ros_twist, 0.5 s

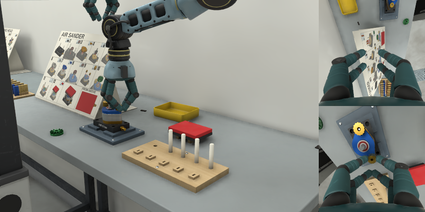R 250 -47 974, -2 0 -100, 93 -36 -2, 14, tips 18 -15 130, 19 16 131, -19 6 128, -19 -6 128. L 373 191 1213, 0 0 -100, -99 10 0, 26, tips 19 21 131, 19 -21 131, -19 -21 131, -19 21 131. Base. Camera -324 -785 1258, 67 68 -29, 71 -71 -1

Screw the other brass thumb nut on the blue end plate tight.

right_twist: {linear: {x: 0.007, y: -0.005, z: 0.000}, angular: {x: -0.01, y: 0.00, z: 0.44}}
right_gripper: {position: 0.023}
right_thumb: {thumb_x: 0.000, thumb_y: -0.026, thumb_z: 0.006}
right_index: {index_x: 0.000, index_y: 0.042, index_z: 0.012}
right_middle: {middle_x: 0.000, middle_y: 0.019, middle_z: 0.006}
right_ring: {ring_x: 0.000, ring_y: -0.019, ring_z: 0.006}
left_twist: {linear: {x: 0.000, y: -0.001, z: 0.000}, angular: {x: 0.00, y: 0.00, z: 0.00}}
left_gripper: {position: 0.026}
left_thumb: {thumb_x: 0.000, thumb_y: 0.000, thumb_z: 0.000}
left_index: {index_x: 0.000, index_y: 0.000, index_z: 0.000}
left_middle: {middle_x: 0.000, middle_y: 0.000, middle_z: 0.000}
left_ring: {ring_x: 0.000, ring_y: 0.000, ring_z: 0.000}
cmd_vel: {linear: {x: 0.000, y: 0.000}, angular: {z: 0.000}}
